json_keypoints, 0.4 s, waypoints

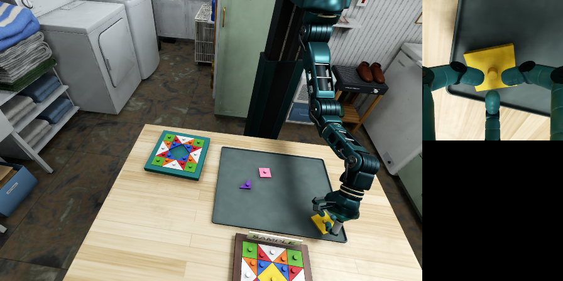R 698 -111 34, 0 0 -100, -89 46 0, 24, tips 0 -20 136, 18 10 136, -18 10 136. Base. Camera 928 -573 732, -67 13 -73, 15 99 4
{"arm": {"points": [697.8, -111.1, 153.7, 717.1, -121.1, 33.7, 678.2, -100.9, 33.8], "thumb": [0.0, -20.1, 136.2], "index": [17.6, 10.2, 136.3], "middle": [-17.6, 10.2, 136.3]}, "base": [0.0, 0.0, 0.000]}

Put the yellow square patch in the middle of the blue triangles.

{"arm": {"points": [696.3, -111.3, 134.7, 716.5, -121.1, 14.8, 677.4, -100.7, 14.6], "thumb": [0.0, -20.0, 136.3], "index": [17.4, 10.1, 136.3], "middle": [-18.0, 10.5, 136.3]}}
